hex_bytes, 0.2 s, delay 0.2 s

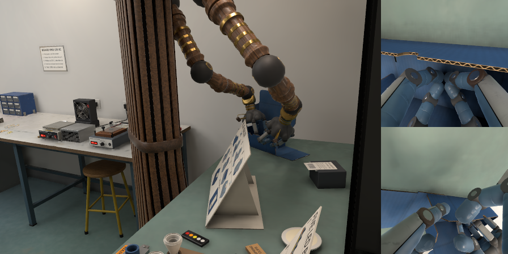R 387 560 1591, -18 82 55, -26 -58 77, 15, tips 0 0 179, 34 0 132, 0 35 132, -34 0 133. L 360 605 1799, 19 94 -28, -95 24 18, 8, tips 0 13 178, 15 0 178, 0 -15 179, -13 1 178. Base. Camera 629, -1 27 96, 100 5 0

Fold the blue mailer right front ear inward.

7FF801806800800800EC78008008008008008008008008008008008008057FF800800800800DFC800800800800800800800800800800800800800800800
